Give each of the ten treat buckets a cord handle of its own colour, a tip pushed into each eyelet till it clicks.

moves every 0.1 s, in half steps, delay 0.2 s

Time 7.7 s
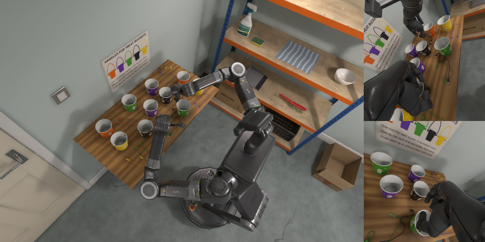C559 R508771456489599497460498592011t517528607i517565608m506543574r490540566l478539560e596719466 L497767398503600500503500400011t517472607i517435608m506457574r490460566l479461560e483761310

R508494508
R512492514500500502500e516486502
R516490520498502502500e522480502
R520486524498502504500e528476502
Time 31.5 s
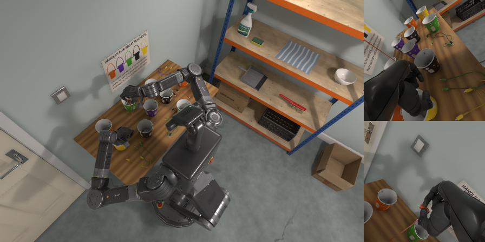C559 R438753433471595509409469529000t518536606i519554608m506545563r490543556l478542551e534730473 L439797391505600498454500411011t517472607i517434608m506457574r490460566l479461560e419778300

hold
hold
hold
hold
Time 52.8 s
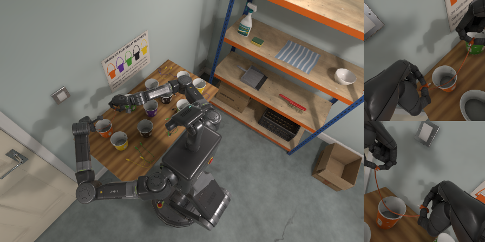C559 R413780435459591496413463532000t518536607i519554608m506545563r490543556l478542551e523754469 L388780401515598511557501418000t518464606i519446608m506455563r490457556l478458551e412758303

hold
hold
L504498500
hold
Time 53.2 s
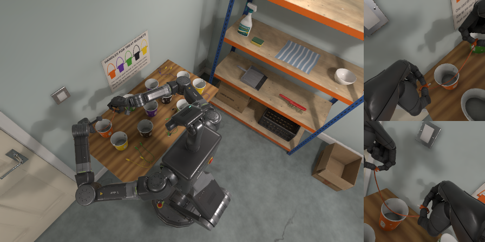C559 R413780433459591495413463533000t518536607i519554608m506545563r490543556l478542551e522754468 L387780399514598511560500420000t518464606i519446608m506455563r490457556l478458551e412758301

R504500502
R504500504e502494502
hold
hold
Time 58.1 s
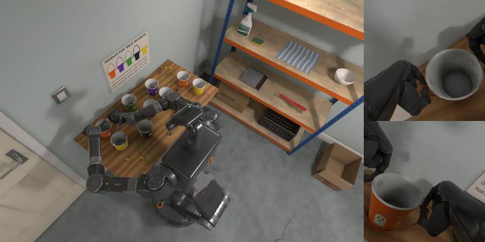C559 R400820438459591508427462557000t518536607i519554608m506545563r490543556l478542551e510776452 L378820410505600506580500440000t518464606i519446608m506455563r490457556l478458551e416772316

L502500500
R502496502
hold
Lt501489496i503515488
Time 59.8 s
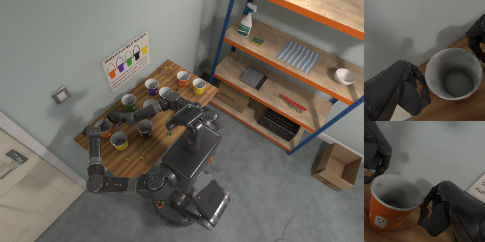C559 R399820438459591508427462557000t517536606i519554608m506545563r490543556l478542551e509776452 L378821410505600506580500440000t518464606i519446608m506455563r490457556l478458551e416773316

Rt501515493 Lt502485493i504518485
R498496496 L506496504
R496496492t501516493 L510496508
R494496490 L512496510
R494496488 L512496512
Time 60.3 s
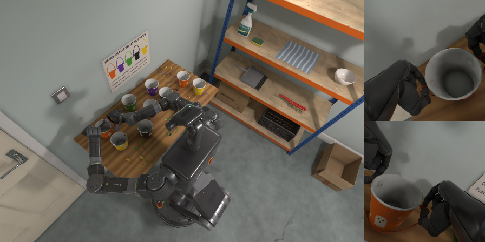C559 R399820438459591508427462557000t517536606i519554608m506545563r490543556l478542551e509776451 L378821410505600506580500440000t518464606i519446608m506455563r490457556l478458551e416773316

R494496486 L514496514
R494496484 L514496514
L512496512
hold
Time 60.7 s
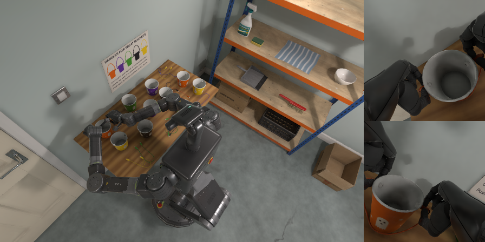C559 R398820437460591509427462557000t515536606i519554608m506545563r490543556l478542551e508776450 L379821411505600505580499440000t517464606i519446608m506455563r490457556l478458551e417773317

R500496492 L508496506
R502496494 L506496504
R502496496
hold
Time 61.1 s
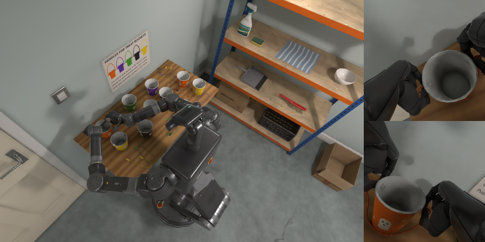C559 R397820436459591509427462557000t515536606i519554608m506545563r490543556l478542551e507776450 L379821411505600505580499440000t516464606i519446608m506455563r490457556l478458551e417773317

Rt504515493
hold
hold
hold
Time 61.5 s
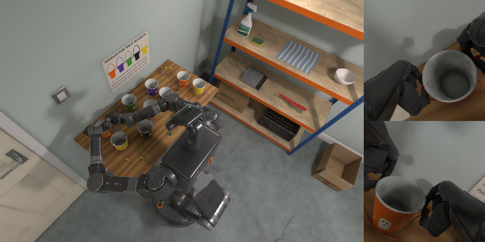C559 R397820436459591508427462557000t515536606i519554608m506545563r490543556l478542551e508776450 L379820411505600506580500440000t516464606i519446608m506455563r490457556l478458551e417773317

hold
hold
hold
hold
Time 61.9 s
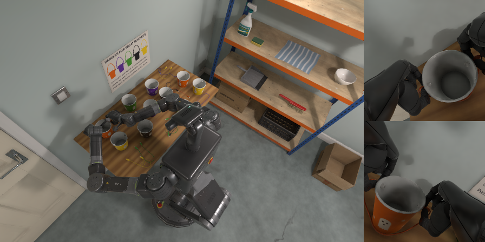C559 R397820436459591508427462557000t515536606i519554608m506545563r490543556l478542551e508776450 L379821411505600506580499440000t516464606i519446608m506455563r490457556l478458551e417773317

Rt505515493i504482484
hold
hold
hold
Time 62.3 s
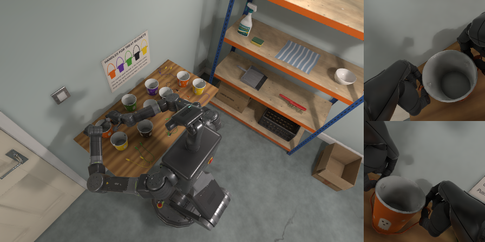C559 R397820436459591508427462557000t515536606i519554608m506545563r490543556l478542551e508776450 L379820411505600506580499440000t516464606i519446608m506455563r490457556l478458551e417773317

hold
hold
hold
hold
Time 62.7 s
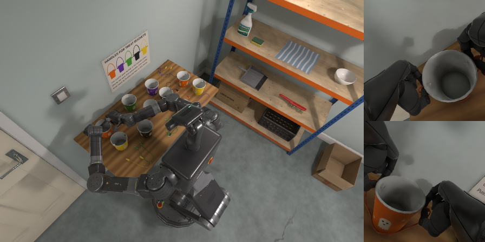C559 R397820436459591508427462557000t516536606i519554608m506545563r490543556l478542551e508776450 L379820411505600506580499440000t516464606i519446608m506455563r490457556l478458551e417773317

hold
hold
hold
hold
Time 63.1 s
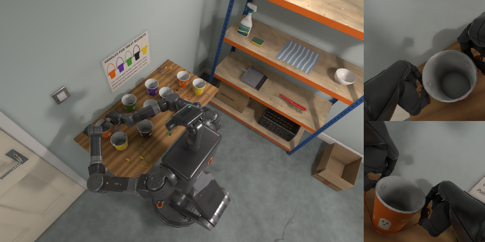C559 R398820436459591508427462557000t516536606i519554608m506545563r490543556l478542551e508776450 L379821411505600506580499440000t516464606i519446608m506455563r490457556l478458551e417773317

Rt504512495i503486489 Lt503489496i503514489
Rt501504499i501495497 Lt501496499i501505497
Rt500499500i500501500 Lt500501500i500499500
Rt500498500i500501500 Lt500501500
Rt500498500i500502499 Lt500502500i500498499
Rt500497501i500502499 Lt500503500i499498499
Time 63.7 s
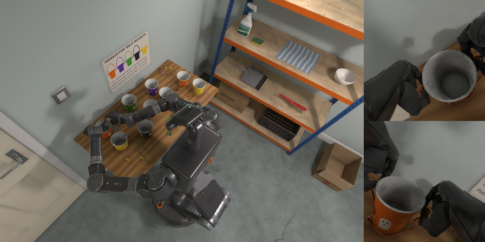C559 R397820436459591508427462557000t515535607i519555608m506545563r490543556l478542551e507776450 L379820412505600506580500440000t516465606i519445608m506455563r490457556l478458551e417773317

Rt500494500i499507500m500500502r500499501l500499501 Lt501506500i499493500m500501502r500501501l500501501
Rt501493500i499510500m500499506r500499502 Lt501508500i499491500m500501505r500501502l500500503
Rt502496499i499508500m500498507r500498506l501498505 Lt501504500m500500506r500502506l500501504
Rt501500500m500499507r500499504l500499503 Lt501501500m500500506r500501504l501503504
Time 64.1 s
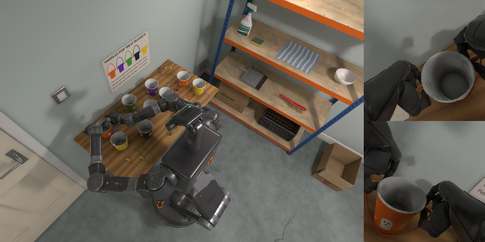C559 R397820436459591508427462557005t515531607i519558608m506545563r490543556l478542551e507776450 L379820412505600506580500440005t516468606i518442608m506455563r490457556l478458551e417773317

Rt501501500m500500505l501499506 Lm500500505l501502505
Rr500500502 Lt500499500m500501505r500502503
Rm500501502l501499504 Lr500502503
R504496502r500500502l500500502 L502494498r500501503l501500502
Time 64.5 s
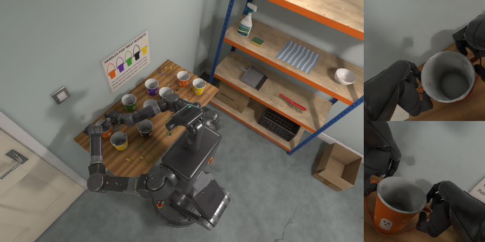C559 R397820436459591508427462557011t517528606i518566608m506543572r490541561l478540555e507776450 L379820412505600506580500440012t518472606i518434608m506456571r490459561l478461556e417773317

R504490502m500500501r500500502l500500501 L500488498
R504478502r500500502 L500476498r500499501
R506466502r500500502e498480510 L500464496r500499501
R508454502500502500500r500500502e496474512 L498450488500504500500r500499501
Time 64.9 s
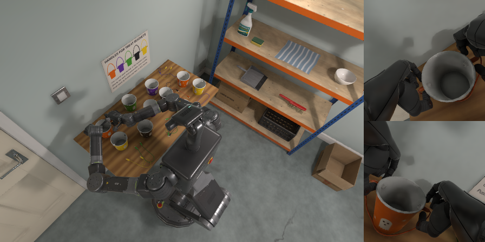C559 R397820436459591508427462557012t517528606i518566608m506544574r490541563l478539559e508776450 L379820412505600506580500440012t517472606i518434608m506456574r490461564l479461559e417773317

R510444502498506498500e494472510 L494440478500508500500
R512444494496512498500e490476504 L487440464500516500500r500500501
R516450488492518496500 L485450450500522500500
R522464482490526494500 L479464436500530500500
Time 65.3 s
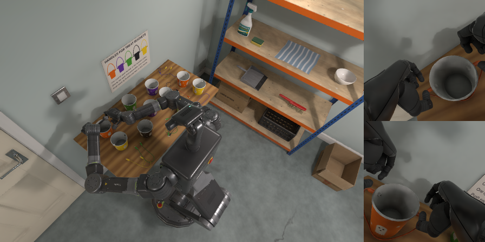C559 R398812437460591509428463559012t517528606i518566608m506543574r490541566l478539559e507771453 L378811410505600506578500438012t517472606i518434608m506456574r490460565l479461560e415769315

R524472478488532494500 L477474426500536500500
R526480476488534494500 L475480420500540500500
R526482474488534492500 L477482418500540500500
R528486476488534492500 L483484426500540500500
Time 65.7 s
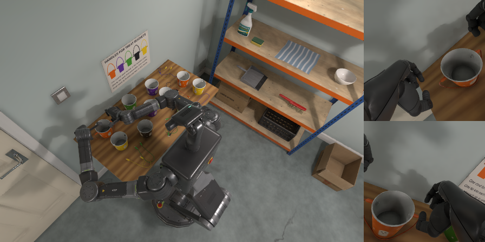C559 R402804434464593509438469572012t517528606i518566608m506543574r490541566l479539559e504769451 L374804398505600504565500424012t517472606i518434608m506456574r490460566l479461560e414765303

R528488478486536492500 L491484438500540502500
R528494478486536492500 L505486458500540502500e502488476
R526496478486534494500 L518488476500540502500
R526502478488534494500 L530488491498540500500
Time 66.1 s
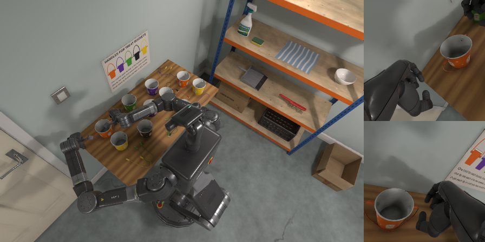C559 R407802428470595508455479587012t517528606i518566608m506543574r490541566l479539559e500770445 L370801383506600503542500409012t517472606i518434608m506456574r490460566l479461560e414764292

R526506478488534492500e477500466 L540492503498540500500
R526506476486534492500e475492470 L546490511500540500500
R526504478486534492500e478484476 L546492511500540500500
R526506480488530494500e482482482 L540492509500536500500
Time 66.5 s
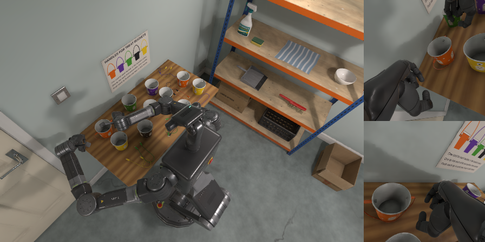C559 R412802423476597505477489597012t517528606i518566608m506543574r490541566l479539559e495770439 L375799380506600501515500401012t517472606i518434608m506456574r490460566l479461560e415762291

R522504482490526494500e484480484 L534492507500530502500
R516502488494520496500e488484488 L528492506500522500500
R512500492496514496500e492486492 L520494504500516500500
R508498496 L510496502
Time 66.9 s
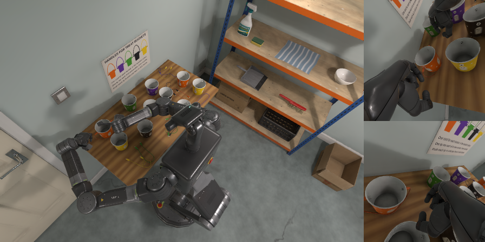C559 R417804419481598502497498600012t517528606i518566608m506543574r490541566l479539559e492767436 L382798382505600500491500400012t517472606i518434608m506456574r490460566l479461560e414763293

hold
hold
hold
hold
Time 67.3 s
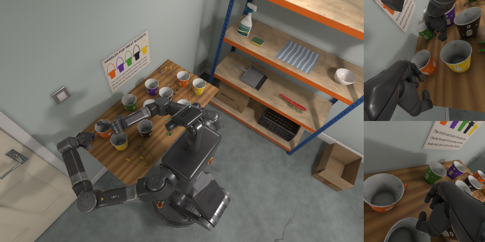C559 R418804418483599501503499600012t517528606i518566608m506543574r490541566l479539559e491766435 L385798382505600499484500401012t517472606i518434608m506456574r490460566l479461560e414763294

B496505497
B489513491
B482523484
B475531479
B470539474
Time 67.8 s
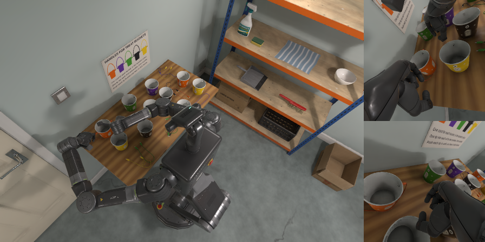C559 R420804415483599501506500600012t517528606i518566608m506543574r490541566l479539559e493766429 L386798380505600499481500402012t517472606i518434608m506456574r490460566l479461560e413763290

L502498496 B465545470
B463548467
B461551465
B461552465
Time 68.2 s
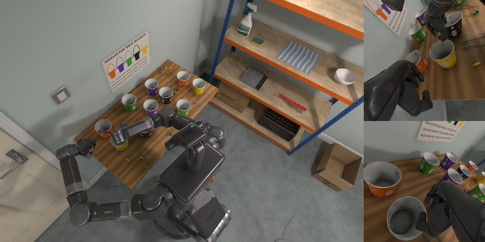C559 R425804402483599503513499599012t517528606i518566608m506543574r490541566l479539559e498766414 L389798369505600499474500403012t517472606i518434608m506456574r490460566l479461560e410763281

B462549467
B464546469
B468542471
B473534476
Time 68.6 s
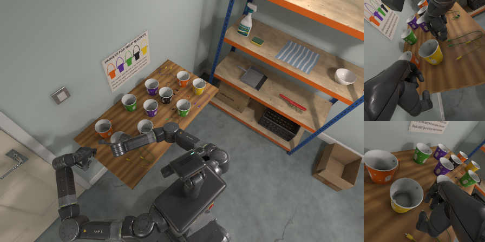C559 R431804383484599505525499597012t517528606i518566608m506543574r490541566l479539559e506766384 L391798355505600498463500407012t517472606i518434608m506456574r490460566l479461560e401763263

B479526482
B486517488
B494508495
hold
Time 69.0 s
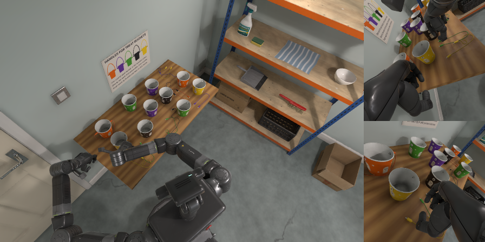C559 R434804373484599506530499595012t517528606i518566608m506543574r490541566l479539559e509766370 L392797347505600498458501409012t517472606i518434608m506456574r490460566l479461560e397763256

hold
hold
hold
hold
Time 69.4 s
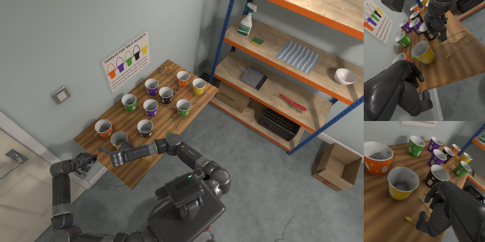C559 R434804374484599505531500595012t517528606i518566608m506543574r490541566l479539559e509766370 L392798349505600498457500410012t517472606i518434608m506456574r490460566l479461560e396763255

hold
hold
hold
R504518500500502500500e498500498
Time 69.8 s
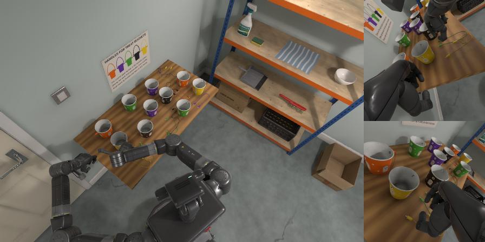C559 R433804373484599506530499595012t517528606i518566608m506543574r490541566l479539559e508766369 L392798347505600498458500409012t517472606i518434608m506456574r490460566l479461560e396763255

R504544500500504500500e498500498
R504574500500506500500e498500498
R506592502498508502500e498512494
R506600502498508502500e498530484
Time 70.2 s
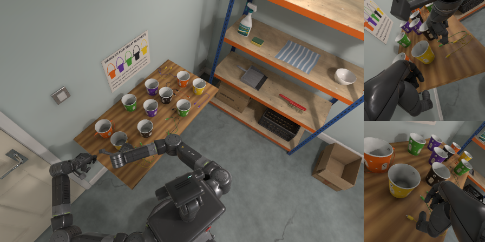C559 R434812373484599506533499595012t517528606i518566608m506543574r490541566l479539559e508766369 L392798348505600498458500409012t517472606i518434608m506456574r490460566l479461560e396763255

R506596500500508502500e498540478
R504582500
R502564498
R502542500 L502496498
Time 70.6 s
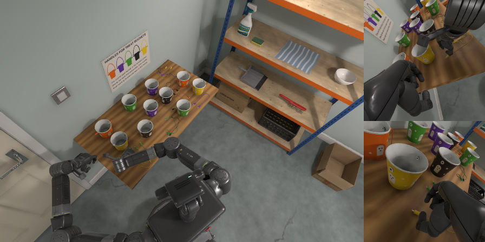C559 R434830373484598507537500593012t517528606i518566608m506543574r490541566l479539559e508770367 L392798348505600498458500409012t517472606i518434608m506456574r490460566l479461560e396763255

R504526500
R504514500
R502510500
hold
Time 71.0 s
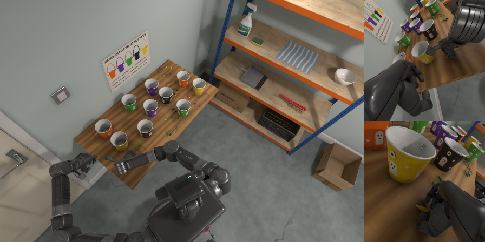C559 R434838373484598507537500593012t517528606i518566608m506543574r490541566l479539559e508776364 L392798348505600498458500409012t517472606i518434608m506456574r490460566l479461560e396763255

hold
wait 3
Rt500505500i500495500
hold
Ri500495500
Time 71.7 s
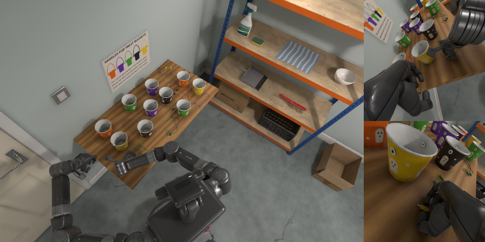C559 R434839374484598507537500593012t517528606i518566608m506543574r490541566l479539559e508776363 L392798348505600498458500409012t517472606i518434608m506456574r490460566l479461560e396763255

Rt500502500i500495500
Ri500495500
Rt500502500i500495500
Rt500503500i501495500
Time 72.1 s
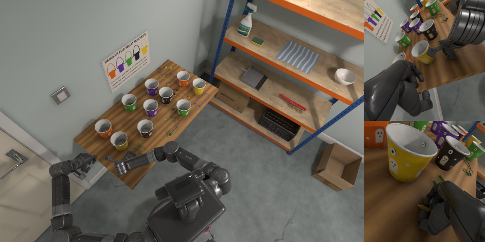C559 R434839374484598507537500593004t517533607i518560608m506543574r490541566l479539559e508776363 L392798348505600498458500409012t517472606i518434608m506456574r490460566l479461560e396763255

Rt500503500i501495500
Rt500499499i500499499
Rt500501498i500498498m500500499r500500499l500500499
Rt501503497i501497497m500500497r500500497l501500497
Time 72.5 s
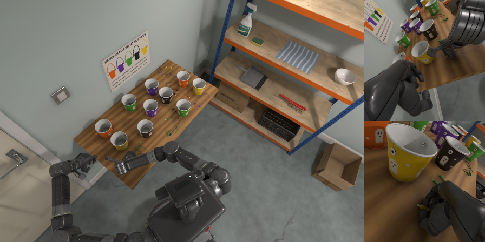C559 R434839374484598507537500593000t517535607i519555609m506543574r490541566l479539559e508776363 L392798348505600498458500409012t517472606i518434608m506456574r490460566l479461560e396763255

Rt501504498
Ri501496499m500500497r500500497
Rm500500497r500500497l500500498
Rm500500497l500500498
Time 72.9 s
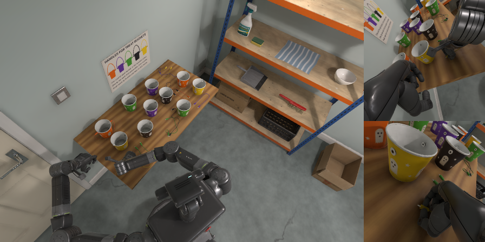C559 R434839374484598507537500593000t518535605i519555607m506543571r490540563l479539557e508776363 L392798348505600498458500409012t517472606i518434608m506456574r490460566l479461560e396763255

Rt500504499i500496498m500500497r500500497l500500498
Rm500500497l500501498
Rt501505498i501495497m500500497r500501498
R502496498t501509495i502491494m500501498l500501499
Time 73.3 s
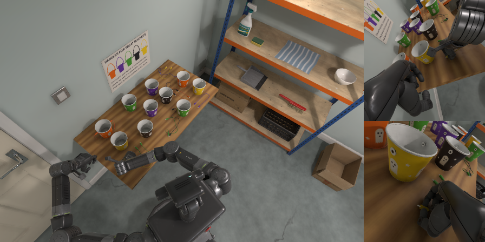C559 R434839374484598507537500593000t518535606i519554608m506543568r490540560l479540554e508776363 L392798348505600498458500409012t517472606i518434608m506456574r490460566l479461560e396763255

R502492498t502514493i503487491m500501498r500501499l500501499
R504486500m500501498r500501498l500501498
R504480500500498500500i502487491
R506470500500496500500
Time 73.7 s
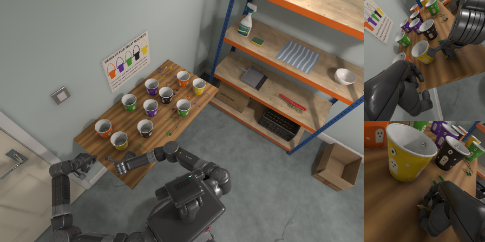C559 R434839373484598507537500593000t518536606i519554608m506544565r490541558l478541553e508776364 L392798348505600498458500409012t517472606i518434608m506456574r490460566l479461560e396763255

R508460498500494500500m500500499r499501499
R510448500502492500500
R512438498504490498500e506466524
R514430496504486498500
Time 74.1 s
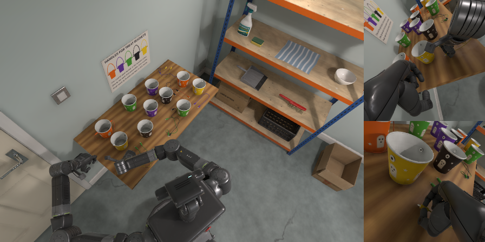C559 R435834373483598506535500594000t518536606i519554608m506545563r490542557l478541551e509774366 L392798348505600498458500409012t517472606i518434608m506456574r490460566l479461560e396763255

R516428496504484498500
R518432496506480500500
R520436496508476500500
R524444496508470498500
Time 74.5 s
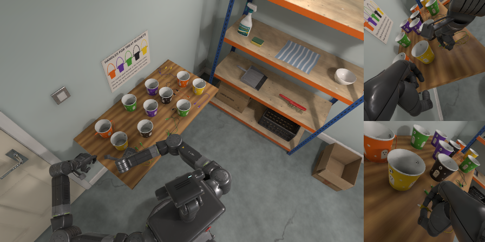C559 R437821373484598508527497596000t518536606i519554608m507545563r490543556l478541551e512768371 L392798348505600498458500409012t517472606i518434608m506456574r490460566l479461560e396763255

R526446496508466498500e529462534
R526452496510464498500e533460533
R526452496510464498500
R528454494510462498500
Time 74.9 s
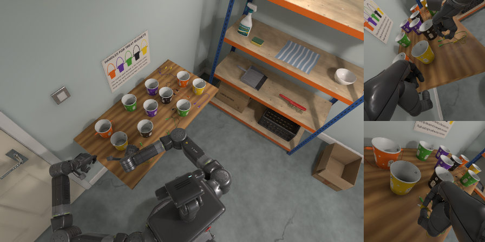C559 R441810372483598510507491599000t518536606i519554608m507545563r490543556l478541551e517761378 L392798348505600498458500409012t517472606i518434608m506456574r490460566l479461560e396763255

R530454493510462498500
R530454493512462498500
R528452496512464498500
R526452496510464498500e544460525
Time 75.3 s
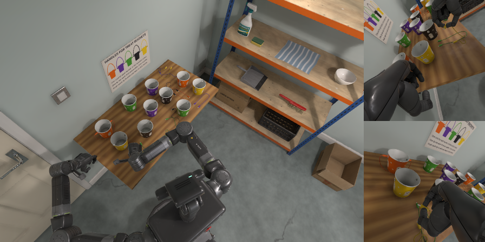C559 R446800371481597513478483596000t518536606i519554608m507545563r490543556l478541551e527753386 L392798348505600498458500409012t517472606i518434608m506456574r490460566l479461560e396763255

R526452496510464498500e546460523
R524452496510464498500e548462521
R522450496508466498500e546466517
R520448498508470498500e544466515
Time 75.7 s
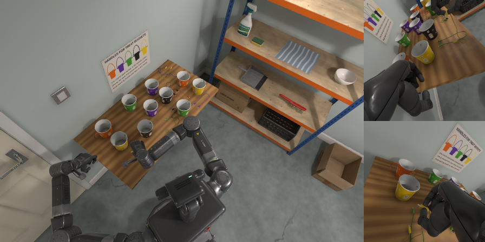C559 R450792370479597515458477588000t518536606i519554608m507545563r490543556l478541551e534747389 L392798348505600498458500409012t517472606i518434608m506456574r490460566l479461560e396763255

R518448500508472498500e540470511
R514448500508472500500e544468511
R514448500506472500500
R514446498506474500500
